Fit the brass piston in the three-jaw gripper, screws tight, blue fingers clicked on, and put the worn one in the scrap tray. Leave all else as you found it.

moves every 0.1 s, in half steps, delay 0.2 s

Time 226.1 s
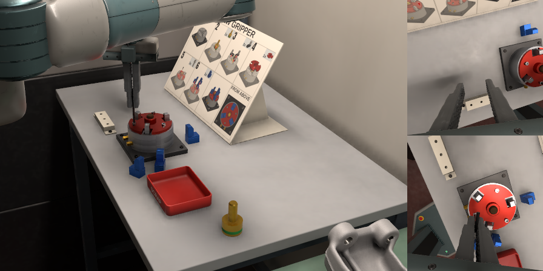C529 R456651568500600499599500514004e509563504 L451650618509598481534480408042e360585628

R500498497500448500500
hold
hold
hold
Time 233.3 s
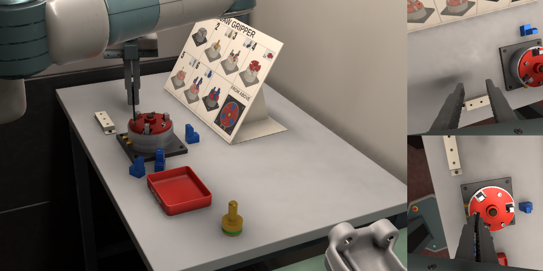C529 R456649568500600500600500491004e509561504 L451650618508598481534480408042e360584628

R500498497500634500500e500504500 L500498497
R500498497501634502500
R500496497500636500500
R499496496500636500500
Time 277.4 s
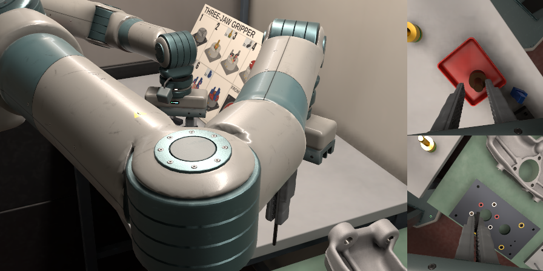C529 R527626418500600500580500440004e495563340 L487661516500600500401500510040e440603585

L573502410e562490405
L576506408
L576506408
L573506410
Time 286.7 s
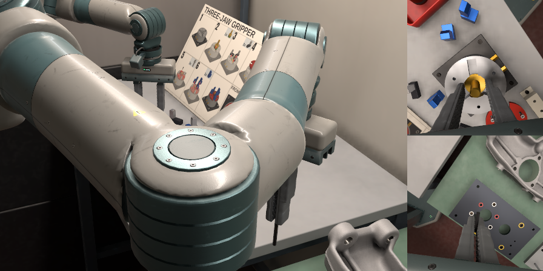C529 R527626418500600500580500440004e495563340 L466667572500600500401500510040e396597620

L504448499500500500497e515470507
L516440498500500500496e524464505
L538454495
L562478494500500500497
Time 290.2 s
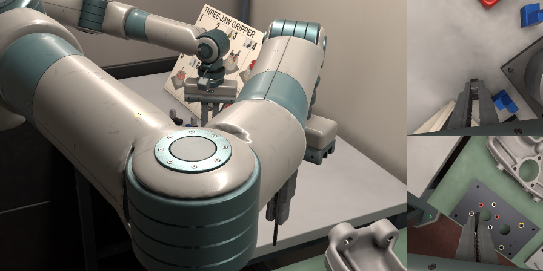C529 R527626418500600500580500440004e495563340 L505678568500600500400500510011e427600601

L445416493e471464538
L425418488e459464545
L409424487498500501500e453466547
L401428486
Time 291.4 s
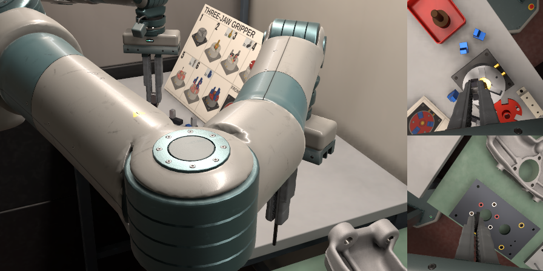C529 R527626418500600500580500440004e495563340 L467646562501600499401501510011e403589619

L496572501
L496550501e494522495
L496524501
hold
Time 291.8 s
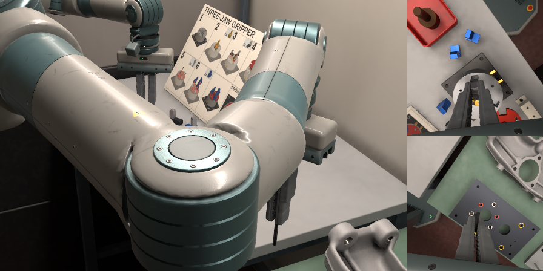C529 R527626418500600500580500440004e495563340 L465658562499600498401500510011e401595618

hold
hold
L497500500502500499500
L497502500
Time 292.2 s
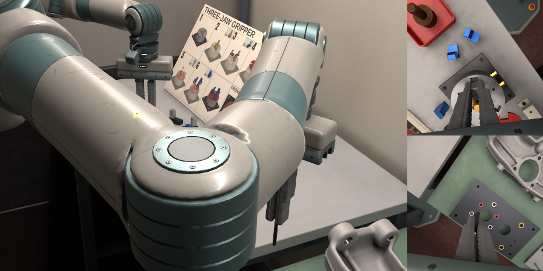C529 R527626418500600500580500440004e495563340 L465661562500600498401500510011e400596618

L497506500503500500500
L497510500503500500500
L497510500
L498508501
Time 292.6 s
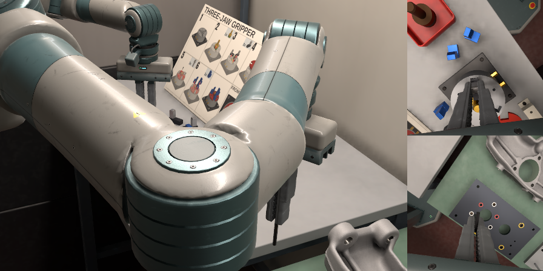C529 R527626418500600500580500440004e495563340 L465662561500600499401500510011e401596618

hold
hold
hold
L497500500
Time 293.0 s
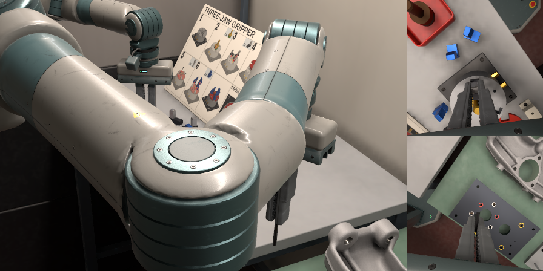C529 R527626418500600500580500440004e495563340 L465664562500600500401500510011e401597618

L497504500
L497508500
L497510500
L497508500
L497506500
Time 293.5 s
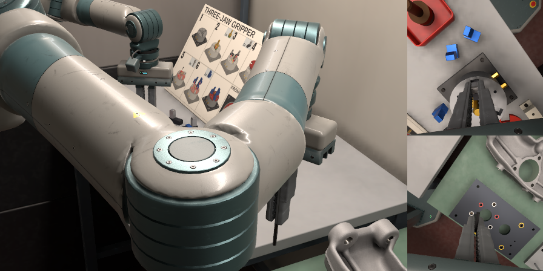C529 R527626418500600500580500440004e495563340 L465665561500600500401500510011e401598617

hold
hold
hold
L496500501500500500519
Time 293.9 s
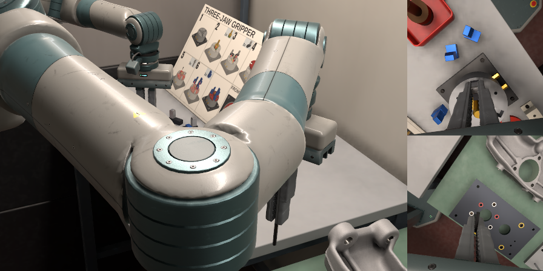C529 R527626418500600500580500440004e495563340 L465666561500600500401500510011e401599617

hold
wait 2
L498496501
L498482501
L498462501
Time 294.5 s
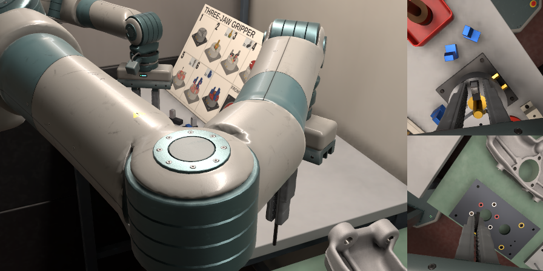C529 R527626418500600500580500440004e495563340 L465666561500600500401500510030e401599617

L502436506500506500500
L511424515500514500500
L527444534500532500500
L546478556500550500500
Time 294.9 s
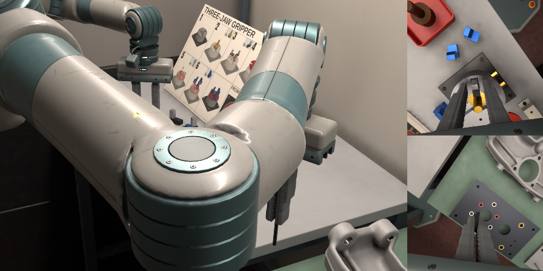C529 R527626418500600500580500440004e495563340 L466659562500600500401500512030e402594618

L562514579500566500500e510476503
L572536589500576500500e516482498
L578546594500582497500
L578548594500584497500
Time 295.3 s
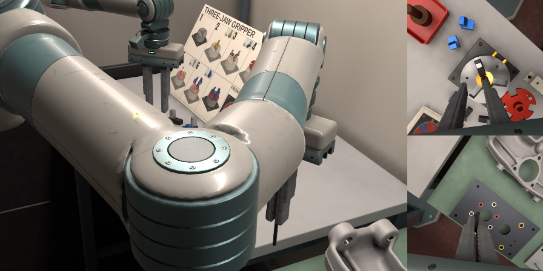C529 R527626418500600500580500440004e495563340 L474656572499600499409500542030e404589619

L575550589500580497500
L566550581502572499500
L549546561503554498500
L530538538503534498500
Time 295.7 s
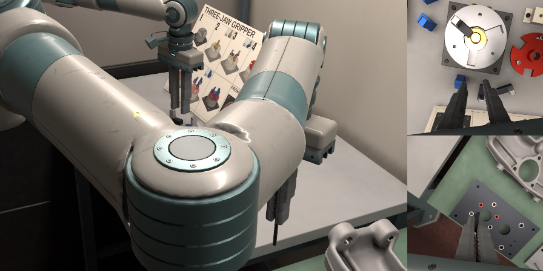C529 R527626418500600500580500440004e495563340 L487664587499600499437500577030e408588618

L513524518
L502510506500506497500
hold
hold
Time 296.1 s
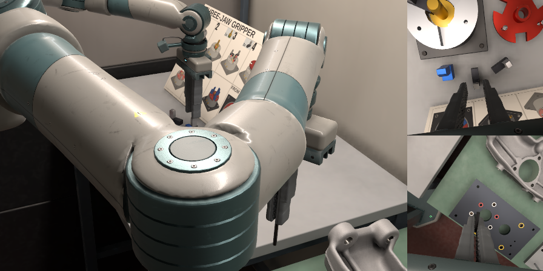C529 R527627418500600500580500440004e495563340 L494671595499600500458500591030e412590615

hold
L498508501
L497518502
L496530501
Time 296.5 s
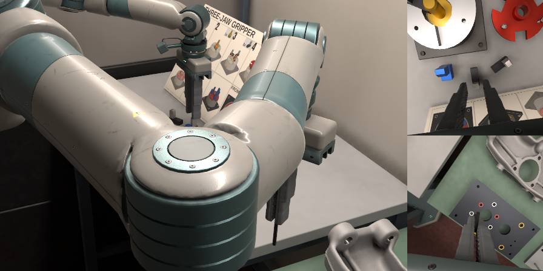C529 R527626418500600500580500440004e495563340 L494671595500600500459501591030e412591615

L496534501
L497530500e509510491
L497520500
L498510501
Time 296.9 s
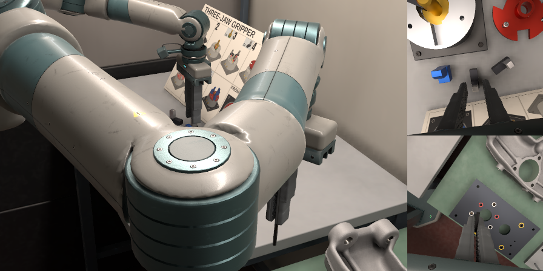C529 R527626418500600500580500440004e495563340 L494677595500600500459500591030e412593614

hold
L497500500
hold
L497498500500500500470
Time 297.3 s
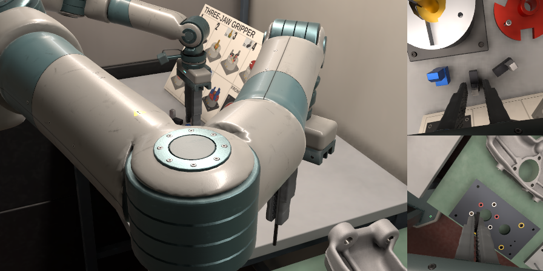C529 R527626418500600500580500440004e495563340 L494679595500600500459500591030e412594613

hold
hold
hold
hold
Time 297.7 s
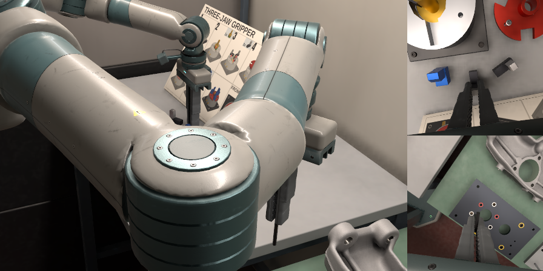C529 R527626418500600500580500440004e495563340 L494679595500600500459500591011e412594613

hold
L497484500
L494466499
L487440489
L474424477
L458414459
L446414446
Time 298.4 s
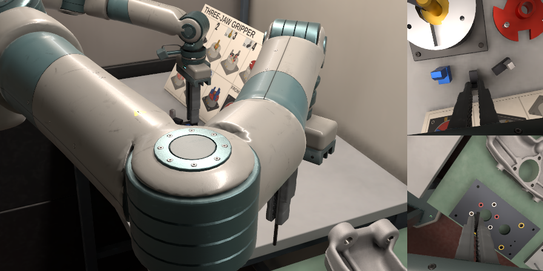C529 R527626418500600500580500440004e495563340 L493674595500600500459500591011e411591615

L437416437e476462522
L436422435
L440442442
L449470450
